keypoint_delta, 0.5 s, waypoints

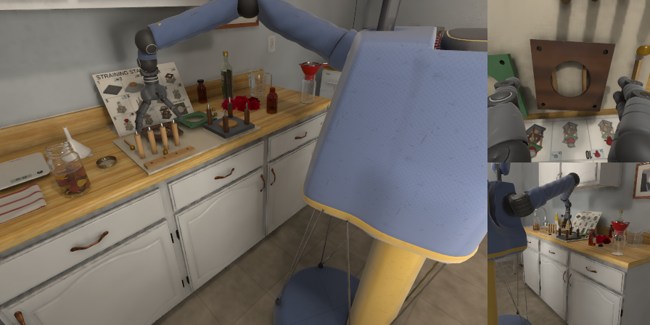R -396 444 1103, 1 100 -2, -82 -1 -57, 152, tips 0 -100 173, 15 98 174, -15 97 174. Base. Camera 1426, -1 52 86, 100 2 0

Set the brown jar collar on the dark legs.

R496505502497501501497499500t500501500i500500500m500499500 B500500500
